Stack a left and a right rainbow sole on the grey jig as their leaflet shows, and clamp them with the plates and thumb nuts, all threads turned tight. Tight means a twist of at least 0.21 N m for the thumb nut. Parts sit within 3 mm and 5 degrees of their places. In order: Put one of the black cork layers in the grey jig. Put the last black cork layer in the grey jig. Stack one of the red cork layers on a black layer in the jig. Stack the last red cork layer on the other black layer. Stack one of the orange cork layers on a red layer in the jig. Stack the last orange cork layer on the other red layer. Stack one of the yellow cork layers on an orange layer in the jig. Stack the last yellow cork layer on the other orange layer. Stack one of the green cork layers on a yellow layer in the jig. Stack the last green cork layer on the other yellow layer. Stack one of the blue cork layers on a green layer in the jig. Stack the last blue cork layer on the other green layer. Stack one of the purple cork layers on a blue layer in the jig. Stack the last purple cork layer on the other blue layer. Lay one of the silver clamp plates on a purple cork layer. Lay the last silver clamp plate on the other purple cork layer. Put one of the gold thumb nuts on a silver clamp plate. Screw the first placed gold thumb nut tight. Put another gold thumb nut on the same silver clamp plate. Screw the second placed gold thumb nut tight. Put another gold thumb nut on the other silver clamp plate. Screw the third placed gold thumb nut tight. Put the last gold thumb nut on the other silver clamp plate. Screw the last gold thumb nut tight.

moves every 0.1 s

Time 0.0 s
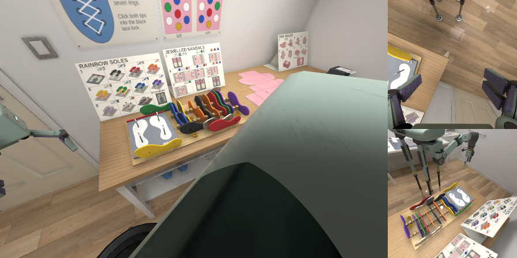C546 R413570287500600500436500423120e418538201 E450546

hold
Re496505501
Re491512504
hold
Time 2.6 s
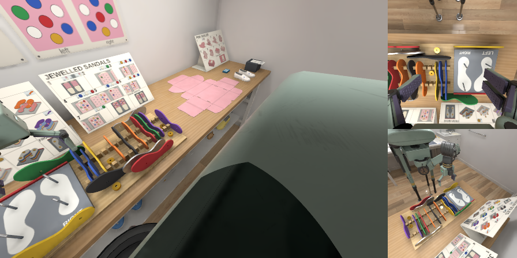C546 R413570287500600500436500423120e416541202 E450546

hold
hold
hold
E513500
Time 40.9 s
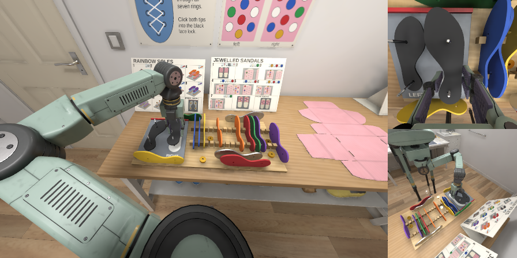C545 R481604351500600500600500495042e423551282 E503545

R500502500501500500500
hold
R499503500
R499512500
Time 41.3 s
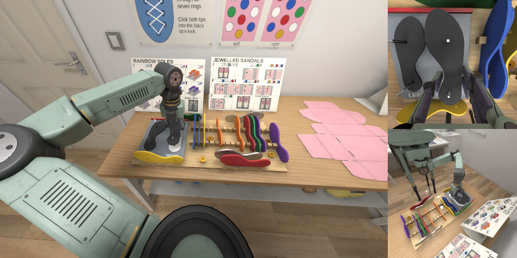C545 R481605351500600500600500495042e423551281 E503545

R499522500
R499525500
R499521500
R499513500
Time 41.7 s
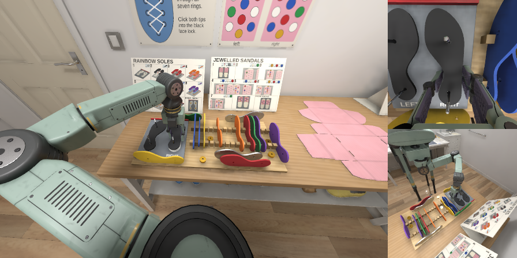C545 R481614351500600501600500495042e422555282 E503545

hold
hold
R499502500499500501510
hold
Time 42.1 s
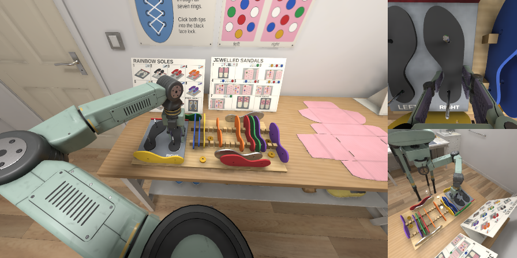C545 R481615351500600501600500495043e422555282 E503545

hold
hold
hold
hold
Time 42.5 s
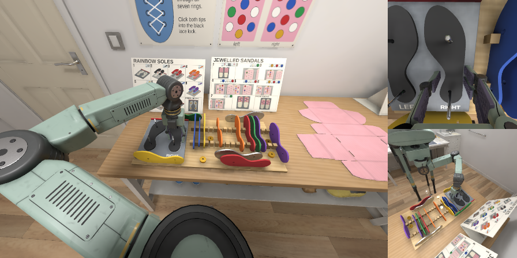C545 R480615351500600500600501495052e422555282 E503545

R501491500
R501479500
R501462500
R503451501500500500460
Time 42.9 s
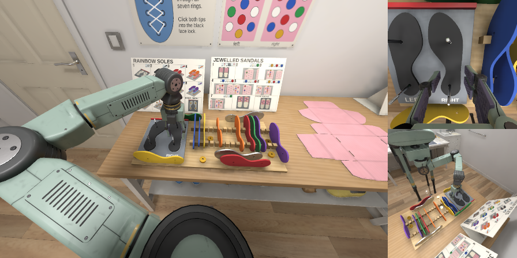C545 R481606351500600501600500495052e423551281 E503545

R518454504
R535465507
R550482510
R558494512e527503546
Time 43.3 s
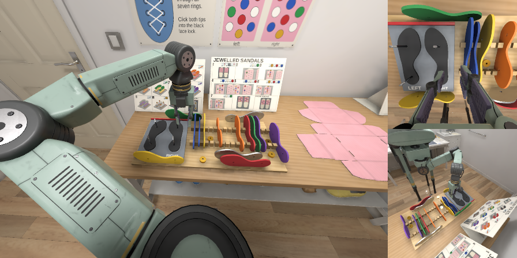C545 R493591354499600500600501495030e431542289 E503545

R562500513e531510550
R561501514500500499500
R561500513
R562500513
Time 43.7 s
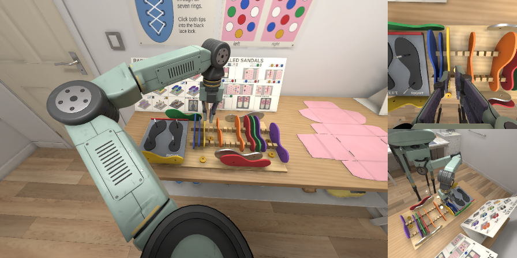C545 R520591359500600500600500495012e446543309 E503545

R561501513
R560501513
R562500513
R560500513
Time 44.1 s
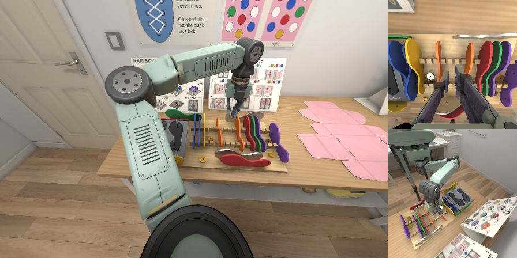C545 R546591365499600499600501495012e468542322 E503545

R556502512
R549506511
R532511507
R515515504
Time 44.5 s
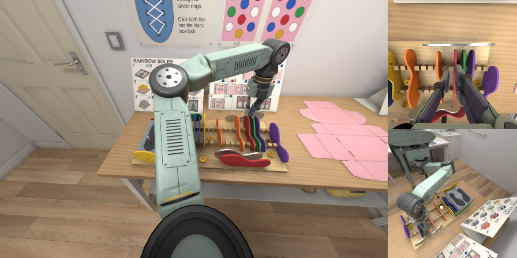C545 R566594369499600499600501495012e486543328 E503545

R503511502
hold
hold
hold
hold
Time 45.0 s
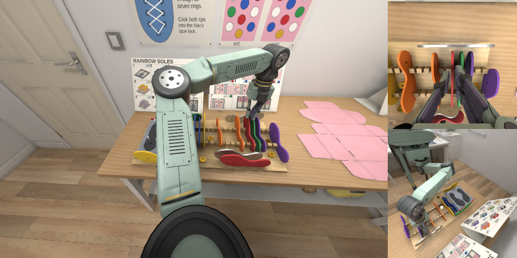C545 R567596369500600500600500495012e487544329 E503545

hold
hold
R500502504
R500504508
R500505510
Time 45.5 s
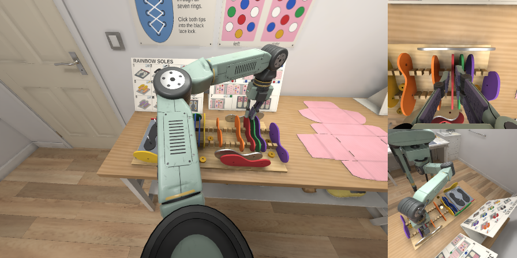C545 R567597371500600500600500495012e487545329 E503545

R500505509
R500509507
R500513503
R500514501
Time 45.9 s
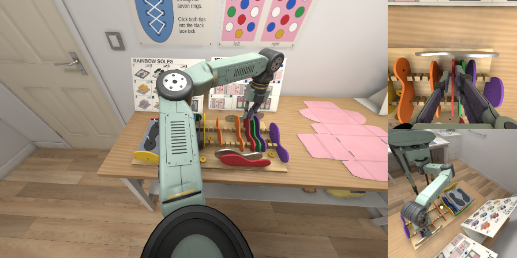C545 R567602374500600500600500495012e488547330 E503545

R500513500
hold
R500502500
hold
R500500500500500500488
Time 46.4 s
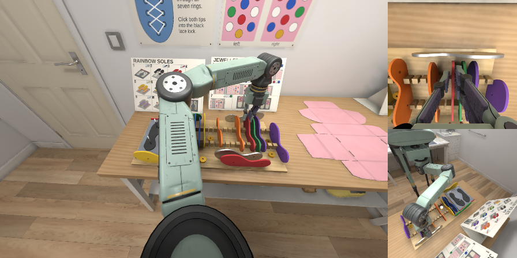C545 R567604374500600500600500495012e488549331 E503545

hold
hold
hold
hold
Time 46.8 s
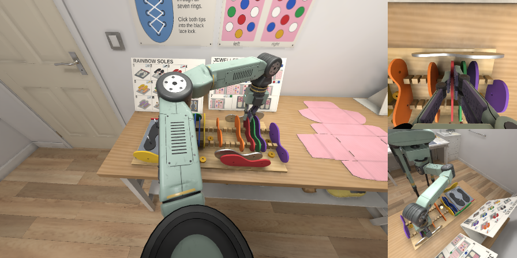C545 R567604374500600500600500495006e488549331 E503545

hold
hold
hold
R500492500
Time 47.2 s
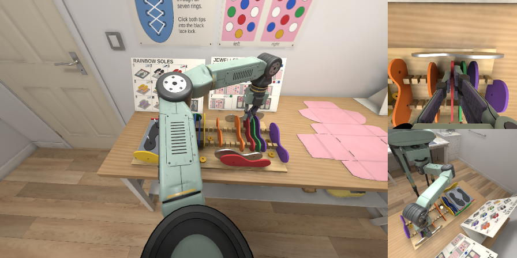C545 R567604374500600500600500495005e488549331 E503545

R500483500
R500473500
R500468500
R500464500
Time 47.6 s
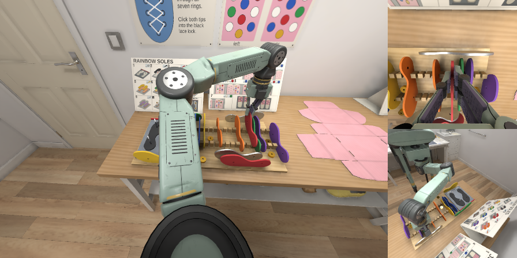C545 R567595374500600500600500495005e489544329 E503545

R500465499
R500473500
R500483500
R500491500
